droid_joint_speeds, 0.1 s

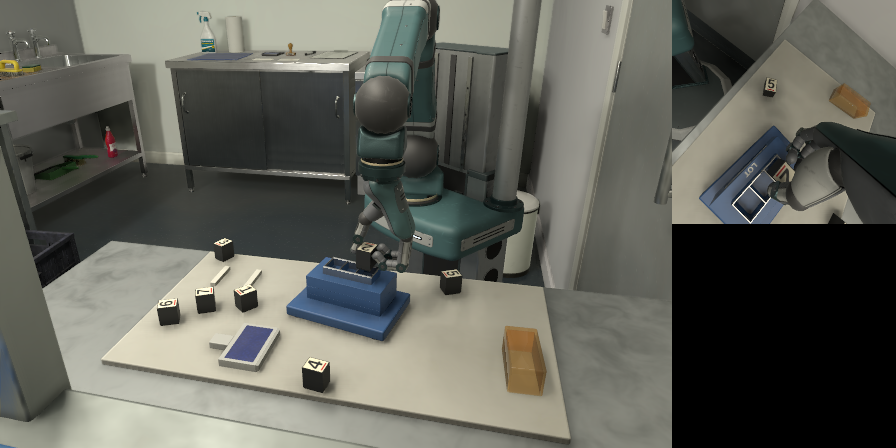R joints -40 20 90 69 -80, 448 281 938, 30 -52 -80, -40 69 -60, 14, tips 15 37 124, 23 66 95, 5 67 100. Torso joints 472. Base. Camera 915 848 1321, -54 -73 -41, -80 60 -2

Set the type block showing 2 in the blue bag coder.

[0.00, 0.01, 0.08, -0.12, 0.00, 1.00, 0.000, 0.000, 0.000, 0.000, 0.000, 0.000, 0.000, 0.000, 0.000, 0.000, 0.000, 0.000, 0.00]
